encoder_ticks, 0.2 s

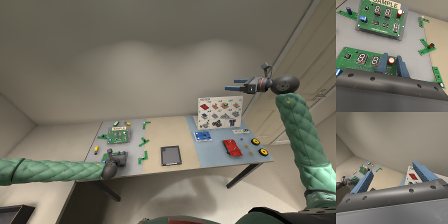R joints 8 47 20 126 -99 66 -14, 675 -433 533, 74 58 -34, 61 -79 -1, 110. L joints 63 59 -121 121 -20 -65 -66, 599 292 49, 82 -1 -58, -1 -100 0, 25. Torso joints 925. Base. Camera 145 -10 841, 74 -8 -67, -11 -99 0
2134,2584,2274,3481,927,2799,1891,110,2770,2716,673,3428,1818,1311,1303,25,925,0,0,2048

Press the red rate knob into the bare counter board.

2133,2583,2274,3481,927,2799,1890,110,2770,2717,673,3429,1816,1311,1303,27,925,0,0,2048
